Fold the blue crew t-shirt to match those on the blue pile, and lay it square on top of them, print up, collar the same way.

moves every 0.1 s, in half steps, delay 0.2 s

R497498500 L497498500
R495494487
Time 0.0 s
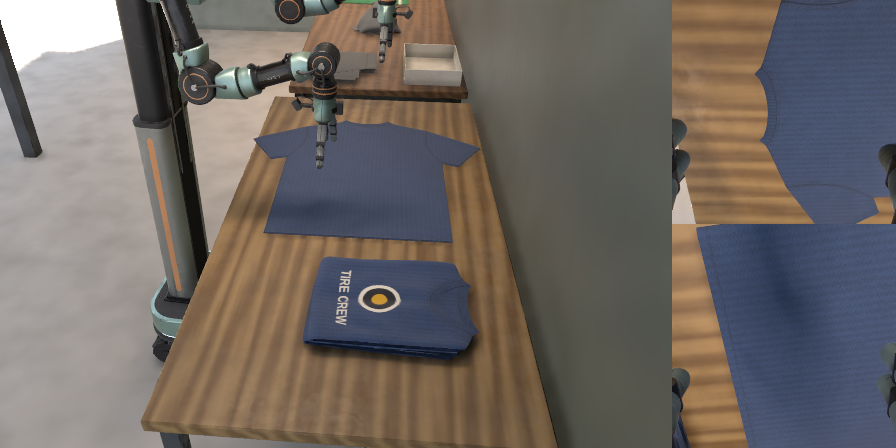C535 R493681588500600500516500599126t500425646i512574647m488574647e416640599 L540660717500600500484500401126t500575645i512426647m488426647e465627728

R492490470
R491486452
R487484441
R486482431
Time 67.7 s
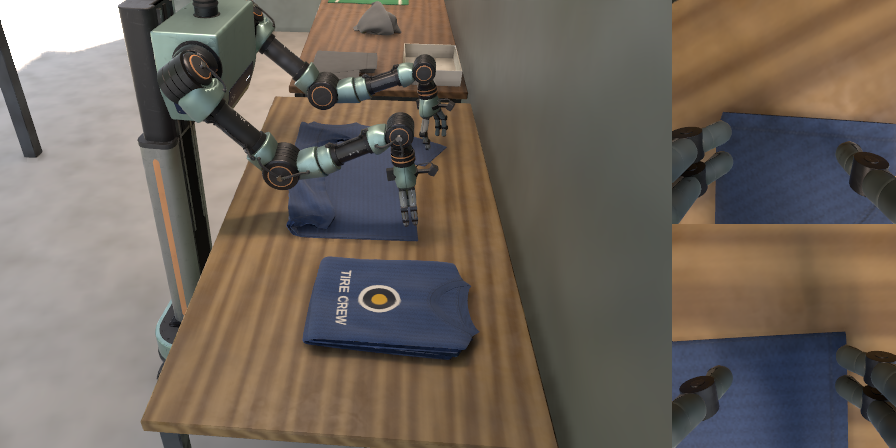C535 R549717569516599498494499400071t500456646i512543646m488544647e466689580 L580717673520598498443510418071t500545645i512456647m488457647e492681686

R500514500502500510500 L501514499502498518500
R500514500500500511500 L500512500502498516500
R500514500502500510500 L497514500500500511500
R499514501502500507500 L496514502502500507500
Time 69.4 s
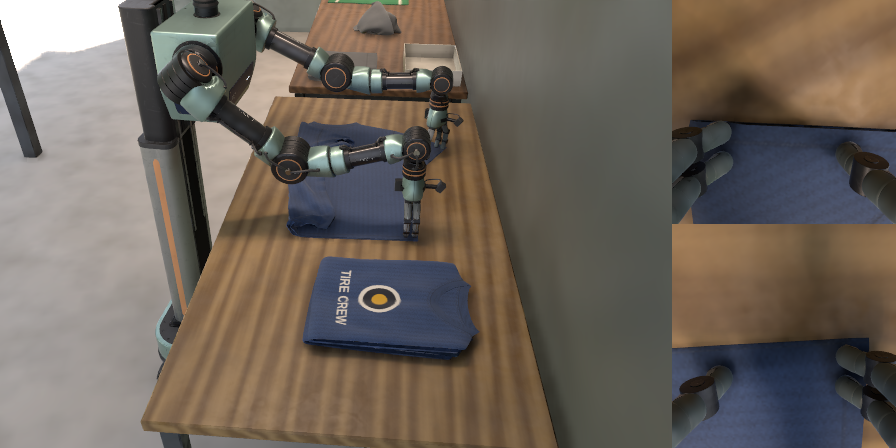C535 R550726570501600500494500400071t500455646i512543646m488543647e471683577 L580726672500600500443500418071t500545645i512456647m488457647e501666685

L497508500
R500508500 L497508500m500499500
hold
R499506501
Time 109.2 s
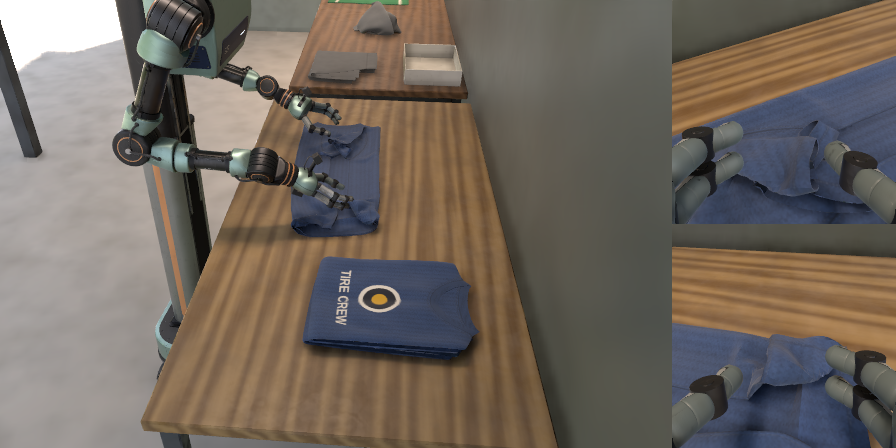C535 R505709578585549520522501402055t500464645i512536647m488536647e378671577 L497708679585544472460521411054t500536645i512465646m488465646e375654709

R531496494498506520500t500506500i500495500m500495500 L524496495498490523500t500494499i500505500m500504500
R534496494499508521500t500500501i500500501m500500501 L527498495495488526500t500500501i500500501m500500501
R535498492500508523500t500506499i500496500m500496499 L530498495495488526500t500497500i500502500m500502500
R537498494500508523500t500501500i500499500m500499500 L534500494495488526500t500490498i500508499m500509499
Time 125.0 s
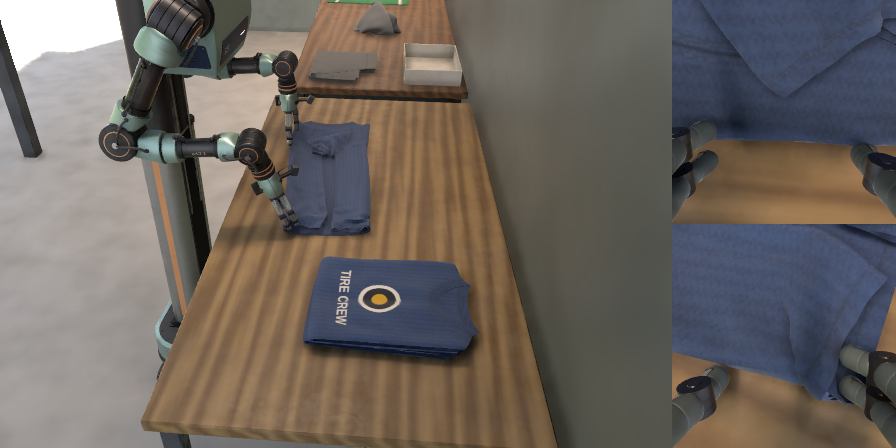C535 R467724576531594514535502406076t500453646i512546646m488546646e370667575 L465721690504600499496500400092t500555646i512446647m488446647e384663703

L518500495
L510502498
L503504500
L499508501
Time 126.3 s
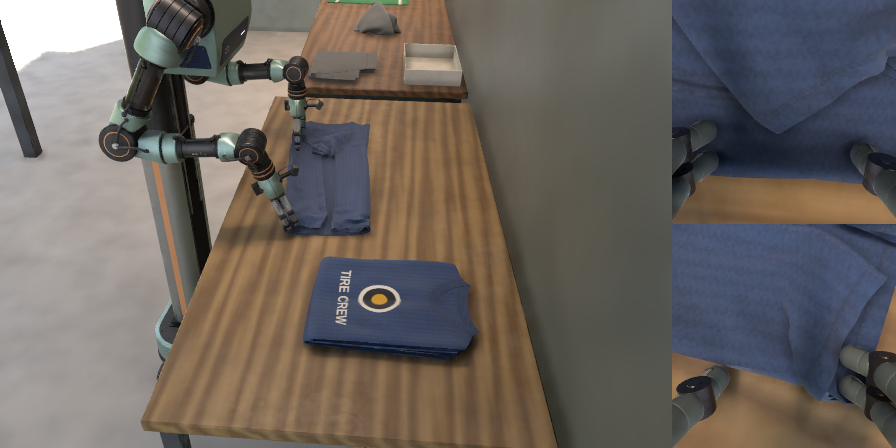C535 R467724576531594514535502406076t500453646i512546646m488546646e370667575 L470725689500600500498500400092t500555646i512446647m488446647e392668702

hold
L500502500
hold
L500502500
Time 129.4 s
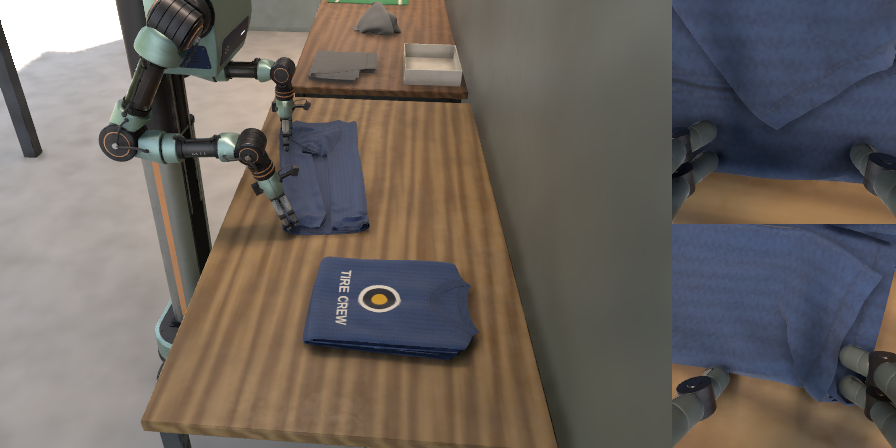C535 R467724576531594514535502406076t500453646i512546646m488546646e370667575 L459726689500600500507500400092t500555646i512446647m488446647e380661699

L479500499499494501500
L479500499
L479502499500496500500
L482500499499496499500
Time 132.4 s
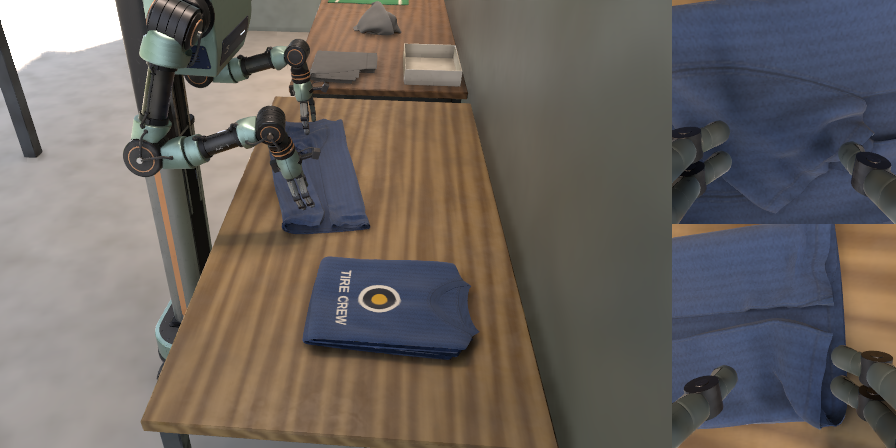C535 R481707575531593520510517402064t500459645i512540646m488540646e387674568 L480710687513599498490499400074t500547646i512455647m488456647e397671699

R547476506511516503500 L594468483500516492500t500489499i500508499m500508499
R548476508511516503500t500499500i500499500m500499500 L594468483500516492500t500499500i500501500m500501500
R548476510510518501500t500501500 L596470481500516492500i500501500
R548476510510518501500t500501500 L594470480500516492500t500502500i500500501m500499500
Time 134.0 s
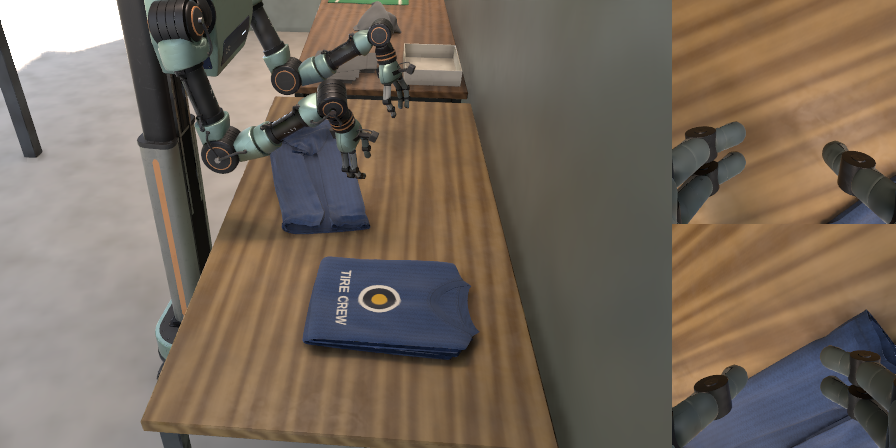C535 R519689584533589531462542418050t500466645i512533647m488533647e431676578 L550689670527596488448504415052t500535646i512466647m488466647e465670688

R532480519510514510500m500499500 L544480448500512503500t500499500m500501500
R530482518510514510500t500503500i500498500m500498500 L543480444500512503500i500501500
R532482519509514511500t500501500i500499500m500499500 L540480438500514503500t500499500m500501500
R533482521509514511500t500503500i500498500m500498500 L537480436502514504500t500497499i500502499m500503499
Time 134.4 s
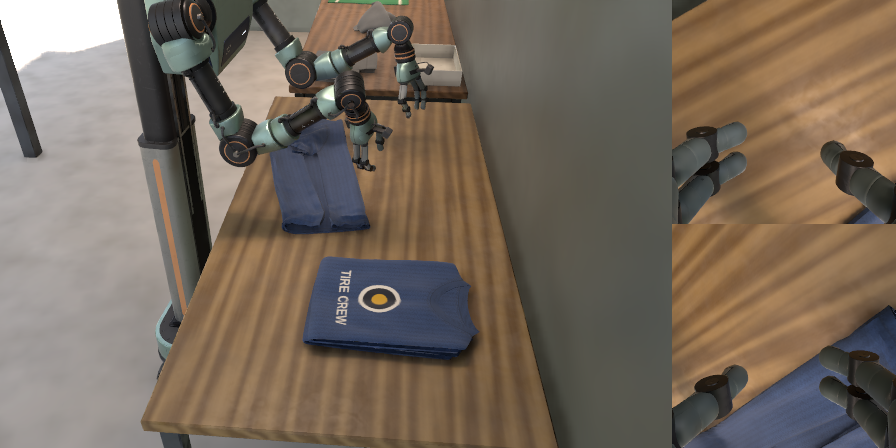C535 R526685588529590533451544425049t500466645i512532647m488532647e441672581 L561685660522597487440503420050t500534646i512467647m488467647e476662681

R530482521509514511500t500501500i500499500m500499500 L534482436502512504500t500499500i500501500m500501500
R529482522509514511500 L533482431500512503500t500497500i500502500m500502500
R527484523510514510500 L528484430500512503500t500494499i500504500m500504500
R527484523510514510500 L524484429500514503500t500498500i500501500m500502500
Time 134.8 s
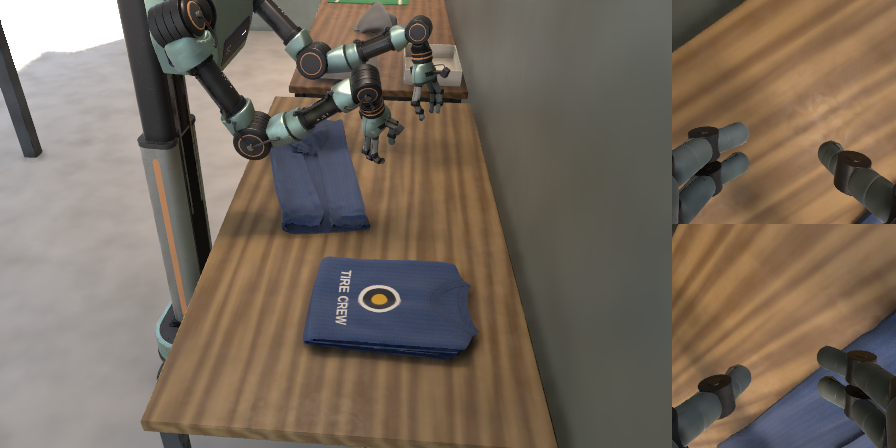C535 R533682592525590537440544433045t500469645i512530647m488531647e450668583 L569682647517597486433501426047t500532645i512468646m488468646e486651673

R526484525509514511500 L523484430500514503500t500501500i500501500
R520486519506510508500 L516488446500510503500
L507492476
L498496496
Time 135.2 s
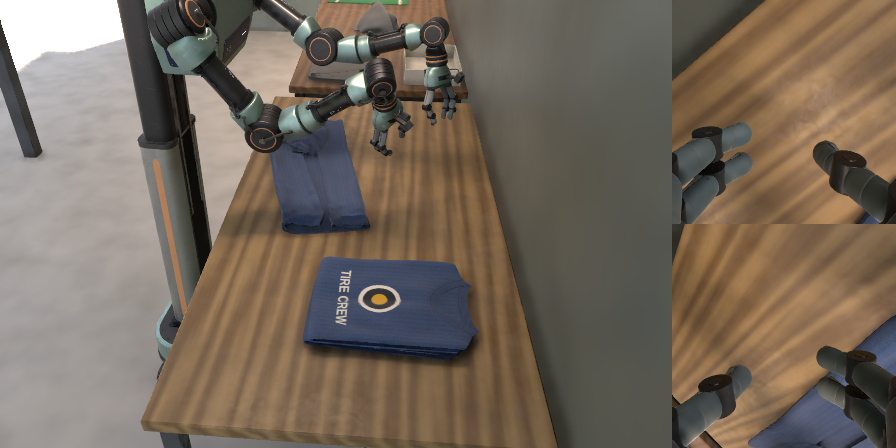C535 R540679598521589541429542444045t500469645i512530647m488531647e458663585 L576679631513598485425499434042t500530645i512470646m488471647e495635665

R496498502501500499500 L496496502
hold
R497498500
hold
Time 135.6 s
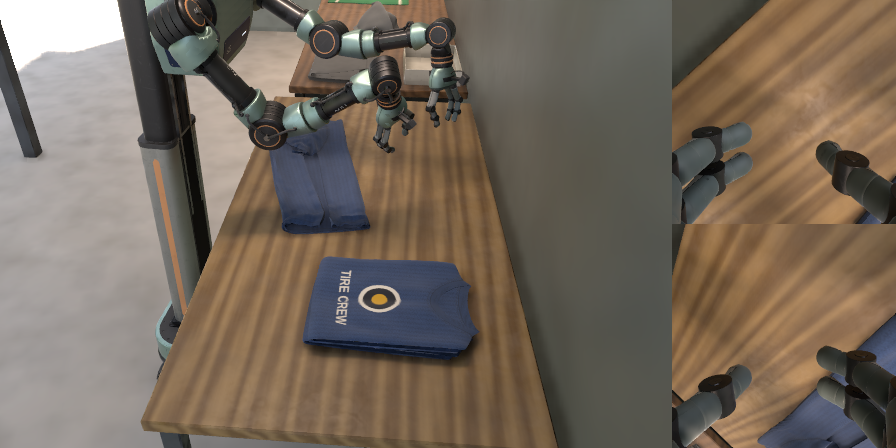C535 R541679598521589541428542445045t500469645i512530647m488531647e458663585 L577679629512598485425499434043t500531645i512470646m488471647e495634665

hold
hold
R496496502 L494496503
hold
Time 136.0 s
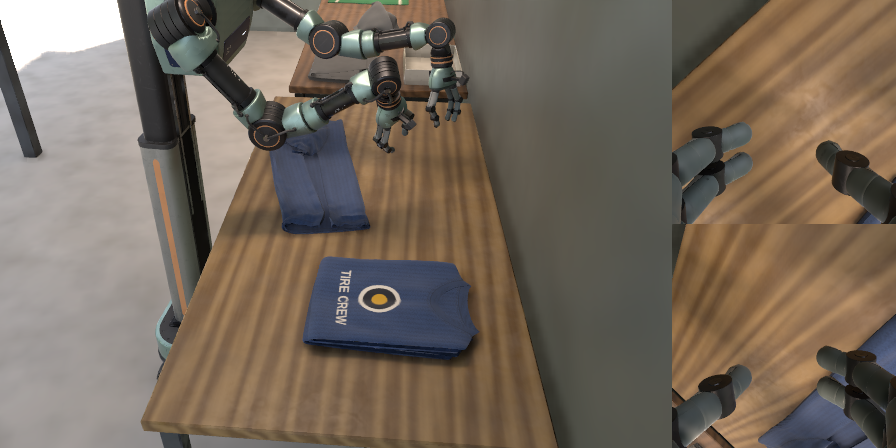C535 R541679598521589541428543445045t500469645i512530647m488531647e458663585 L577679629512598485425499434043t500531645i512470646m488471647e495634665

R496498502
hold
hold
B499500499
B496503492
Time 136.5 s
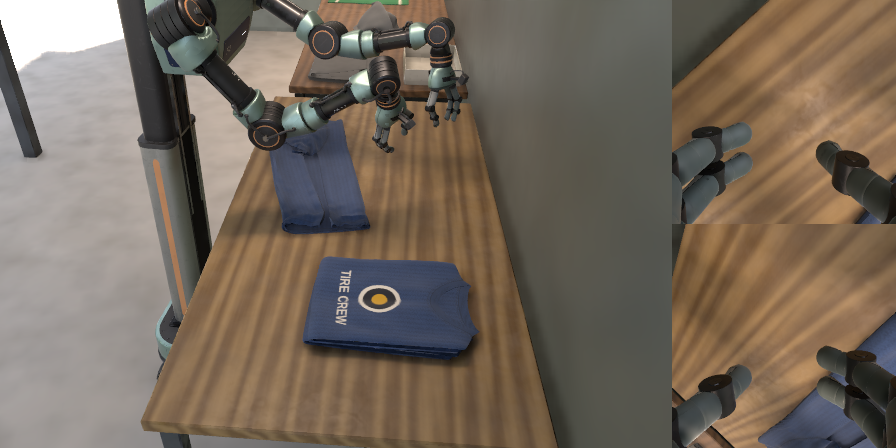C535 R540678598521589541428543445045t500469645i512530647m488531647e458663585 L576678629512598485425499434043t500531645i512470646m488471647e495635665

B489507479
B482512464
B475517451
B469521441
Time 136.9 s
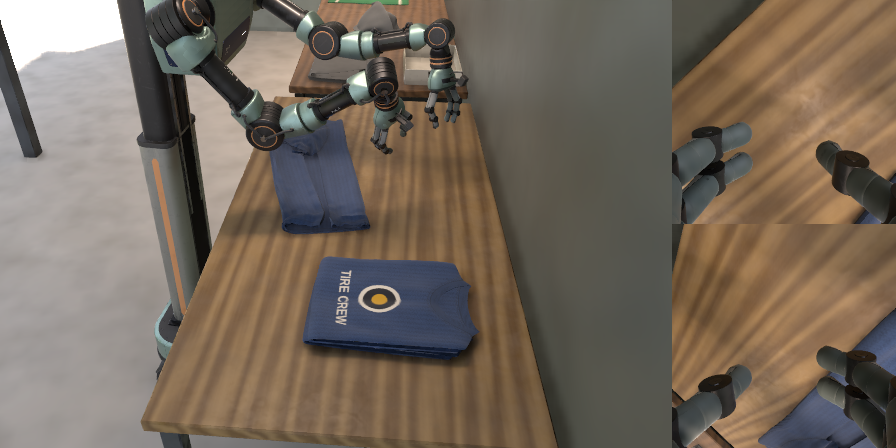C535 R538679596522589541427542447045t500469645i512530647m488531647e455663585 L575679626512598485423499436043t500531645i512470646m488471647e494635664

B464524431
B463526426
B462527422
B461527423
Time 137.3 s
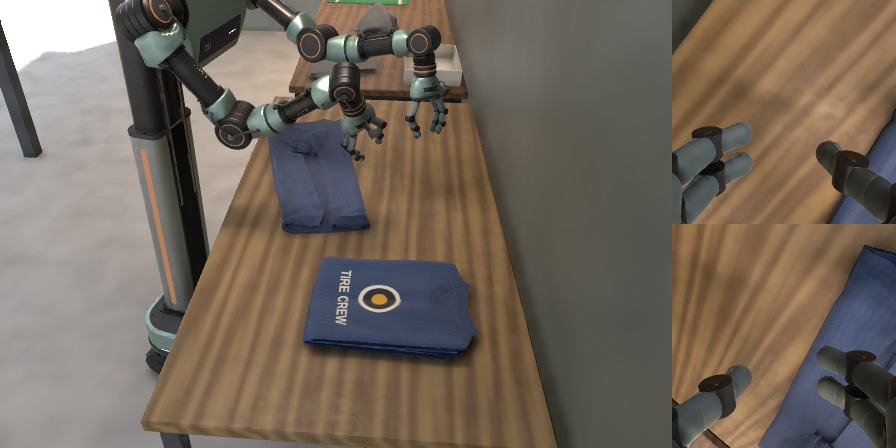C535 R514678583529589536418543462045t500469645i512530647m488531647e428663590 L556678606509598483412499452043t500531645i512470646m488471647e483635658

B462527424
B465525430
B470521440
B474517449
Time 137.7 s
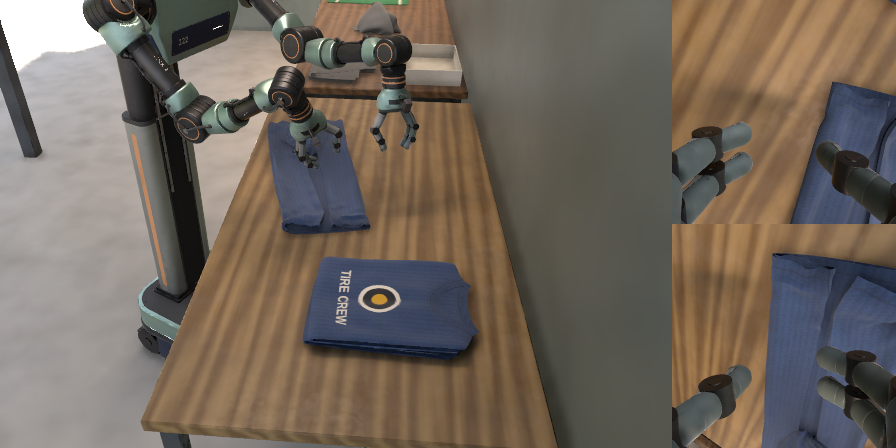C535 R490679575536589530412543479045t500469645i512530647m488531647e409663596 L535679589505598481405499470043t500531645i512470646m488471647e475634655

B481512463
B489508477
hold
hold
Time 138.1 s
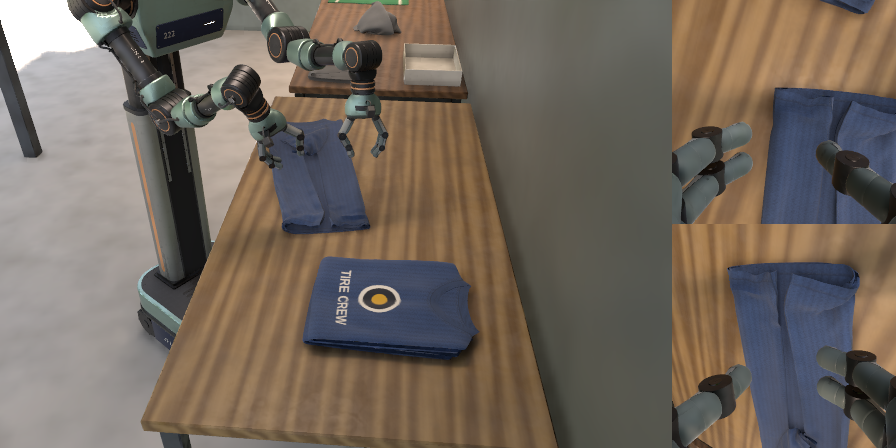C535 R469678573540589524410543492045t500469645i512530647m488531647e393663605 L516678580502598481401499485043t500531645i512470646m488471647e467634653

hold
hold
hold
hold
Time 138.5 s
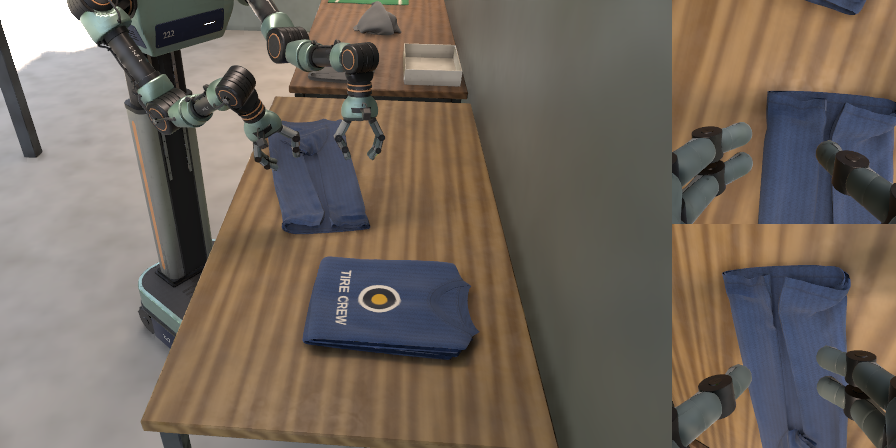C535 R468679572540589523410542494045t500469645i512530647m488531647e392663606 L516679578502598481401499486043t500531645i512470646m488471647e467634653

hold
hold
hold
hold
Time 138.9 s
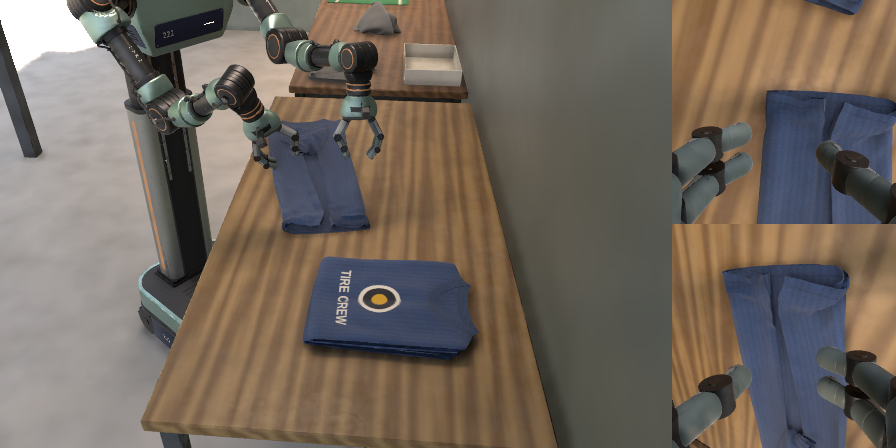C535 R468678572540589523410543493045t500469645i512530647m488531647e392663606 L515678579502598481401499486043t500531645i512470646m488471647e466635653

hold
R497502503 L497502503
R497512503e501512496 L497512503e504510498
R499528501e501528496 L497526503e504526498
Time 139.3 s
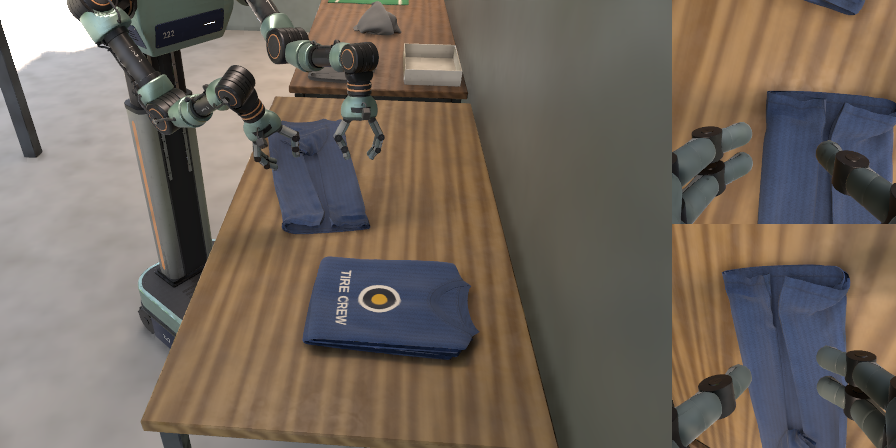C535 R468678572540589523410543493045t500469645i512530647m488531647e392663607 L515678578502598481401499486043t500531645i512470646m488471647e466635653

R499540501e501540496 L497540503e503538500
R500550500e499544499 L499550501e503540500
R499550501e499544499 L499550501e503540500
R497546503e500544497 L497546503e503540500
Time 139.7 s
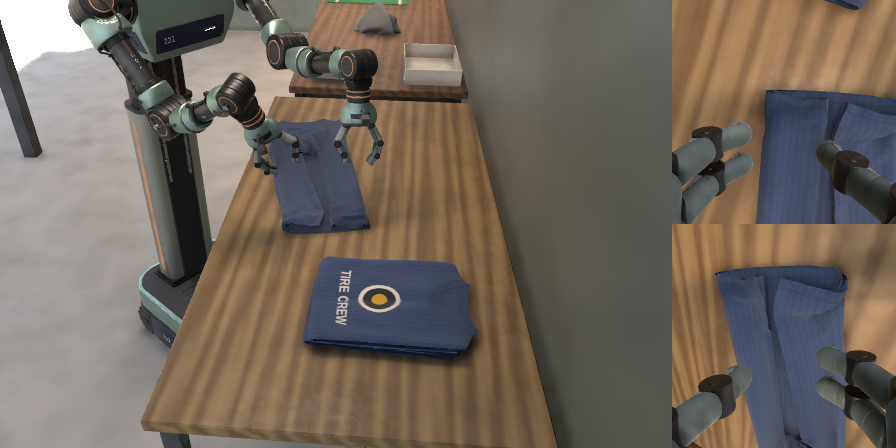C535 R468684572540589523410543493045t500469645i512530647m488531647e392668607 L515684578502598481401499486043t500531645i512470646m488471647e466640653

R497542503e501542499 L499542504e503538500
R500540503e501540499 L497540503e504538498
R500540503e503542497 L497540503e504538498
R499538501e501540496 L499538501e504538498
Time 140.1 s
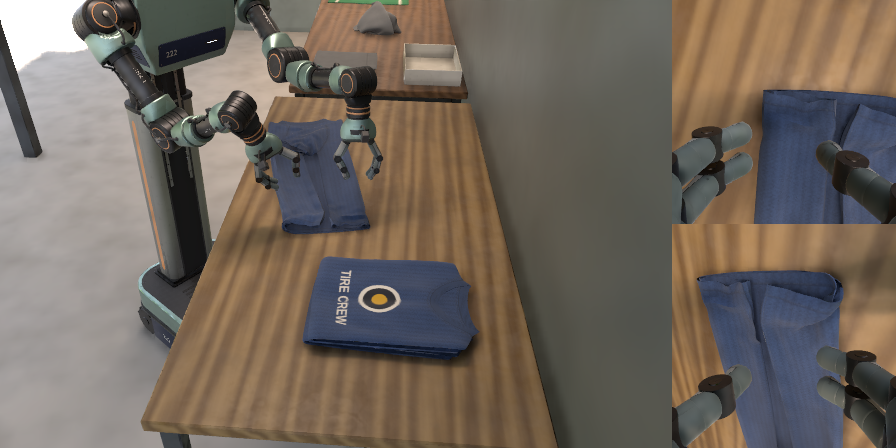C535 R468694572540589523410543493045t500469645i512530647m488531647e391678607 L515694578502598481401499486043t500531645i512470646m488471647e466649653

R499540501e501542496 L499540501e504538498
R499542501e501542496 L499540501e504538498
R499540501e501542496 L497540503e504538498
R499532501e504540496 L497532503e504538498
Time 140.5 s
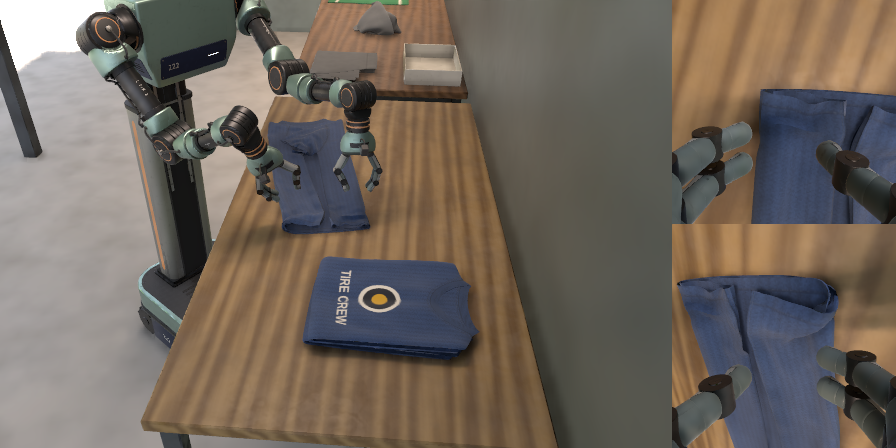C535 R468705572540589523410543493045t500469645i512530647m488531647e391689607 L515705578502598481401499486043t500531645i512470646m488471647e466661653

R499518501e506528494 L497518503e504526498
hold
hold
hold
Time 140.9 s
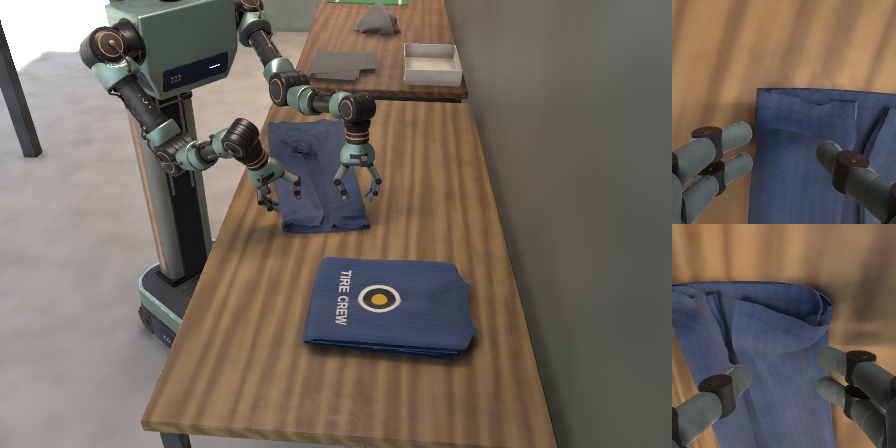C535 R468711572540589523410542493045t500469645i512530647m488531647e392695606 L515711578502598481401499486043t500531645i512470646m488471647e466667653

hold
hold
R501508499500500506500t500499500i500501500m500501500 L503508503t500501500i500499500m500499500
R503518497500498514500t500498500i500502500m500502500 L504518504503500500500t500502500i500498500m500498500
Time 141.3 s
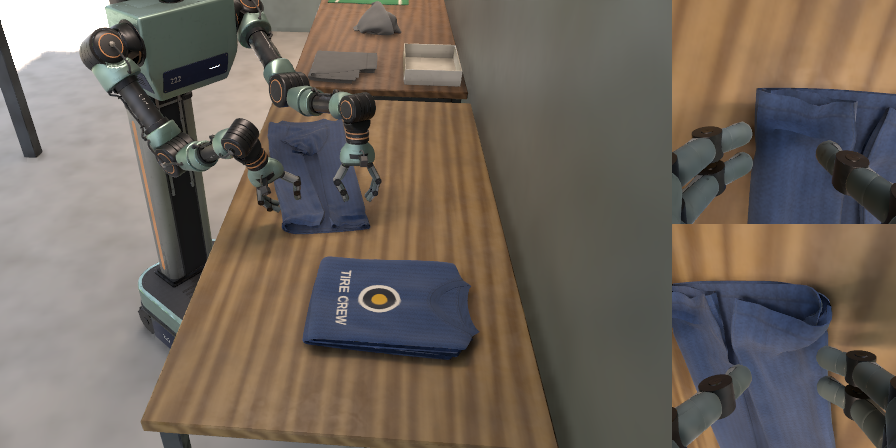C535 R468710572540589523410543493045t500469645i512530647m488531647e392695606 L515710578502598481401499486043t500531645i512470646m488471647e466667653

R506522497500498517500 L504522504503502500500
R506520497500498517500t500497500i500503500m500503500 L504520501503502500500t500502500m500498500
R504520498499498516500m500502500 L503518500503502500500
R504518498498498517500t500497500i500503500m500503500 L501518501504500498500t500502500i500498500m500498500
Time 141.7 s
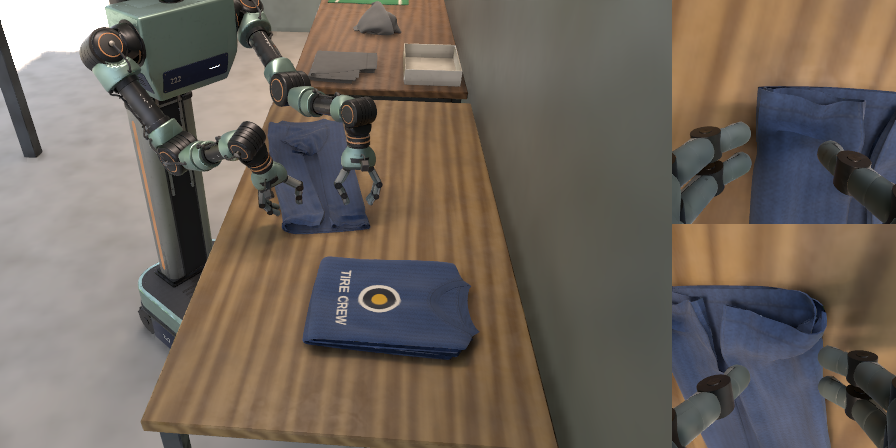C535 R468714572533591524407536493047t500467645i512532647m488532647e394693605 L516714579502598482401499487046t500532645i512469646m488469647e467666653

R503518500498498517500m500502500 L500518503504500498500t500501500
R503516500500498517500 L500518503
R503518500500498517500 L500516503
R503516500499498516500 L499516501
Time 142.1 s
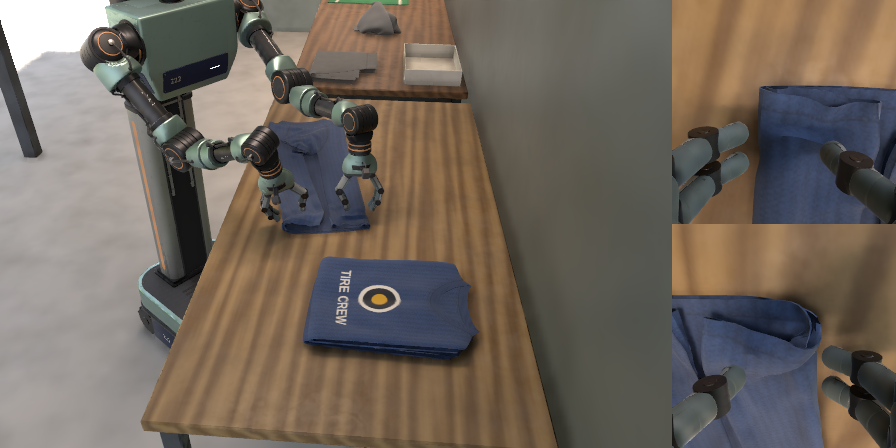C535 R469718571521595523403524491053t500465645i512534647m488534647e399690605 L516718578502599485401500487049t500534645i512468646m488468647e468663652

R503514503499498516500 L499516501
R501514501500498517500 L499514501
R501514501499498518500 L497514500
R500514503499498516500 L497510500
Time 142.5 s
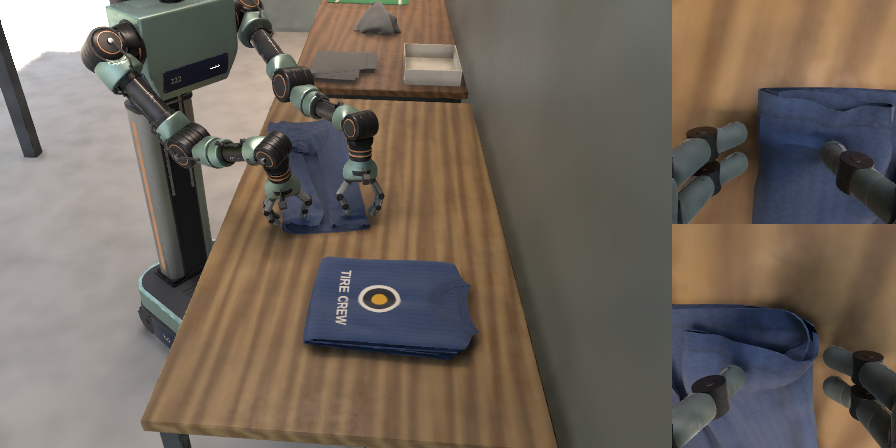C535 R470723571508597524401511489053t500464645i512535647m488535647e403684603 L517723578502599485401500487050t500534645i512467646m488467647e469662652

R500506503499498510500 L496506502
hold
hold
R497500503
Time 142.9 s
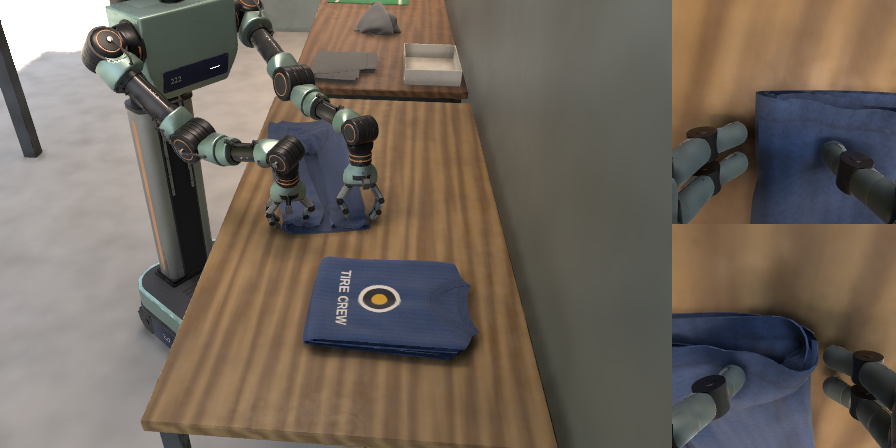C535 R470725571498597524401501488053t500464645i512535647m488535647e406681602 L517725578502599485401500487050t500534645i512467646m488467647e470661652

hold
hold
hold
hold
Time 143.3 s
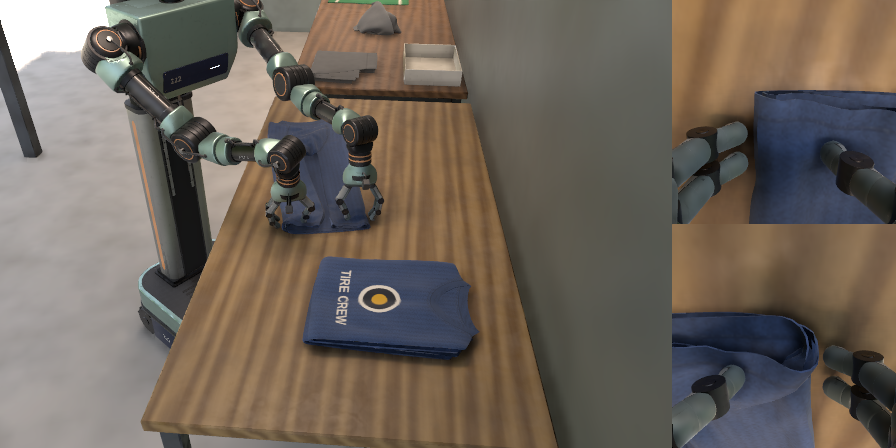C535 R470725571498597524401501488053t500464645i512535647m488535647e406681602 L517725577502599485401500487050t500534645i512467646m488467647e470661652

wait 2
R499500501 L497500503
R497502503 L497502503
R497504503 L497502503
R497504503 L496502504
R499504504 L497502503
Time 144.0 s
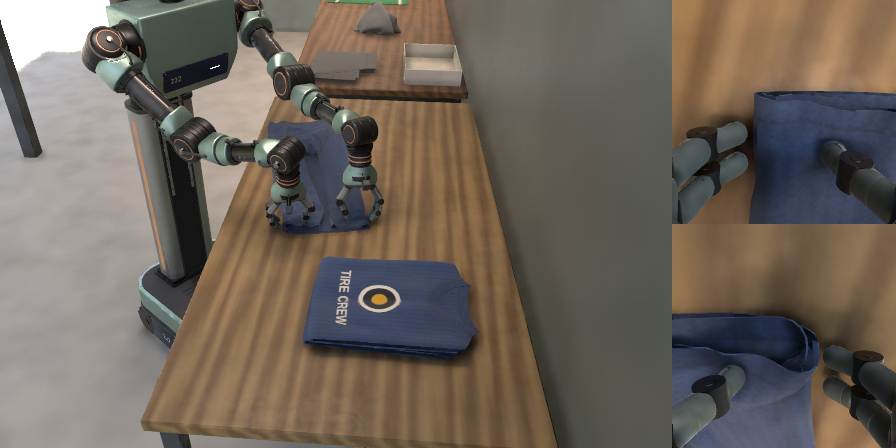C535 R470726571498597524401501488053t500464645i512535647m488535647e406681602 L517726577502599485401500487050t500534645i512467646m488467647e470660651

L497504503
hold
hold
Lt500501501
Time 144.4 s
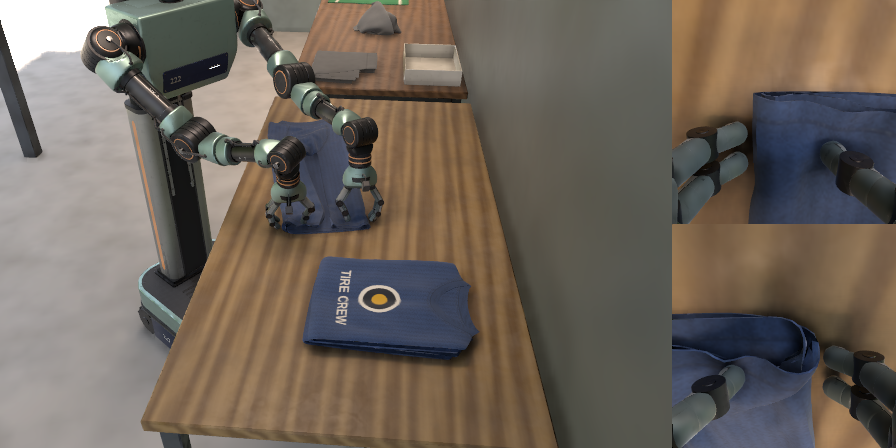C535 R470726571498597523401501488054t500464645i512535646m488535647e406681602 L517726577502599485401500487049t500533645i512467646m488467647e470659651

Rt500502500i500499500m500498500 Lt500499500i500501500m500502500
Rt500507499i500495500m500495499 L497502503t500494499i500505499m500505499
Rt500514497i500490499m500489498 Lt500487497i500510498m500510498
Rt500523494i500482497m500483496 Lt500478494i500516497m500516496
Rt500521494i500481496m500483496 Lt500479494i500516497m500516496
R499502501t500490503i500504502m500506502 L499500504t500509503i500495502m500494502
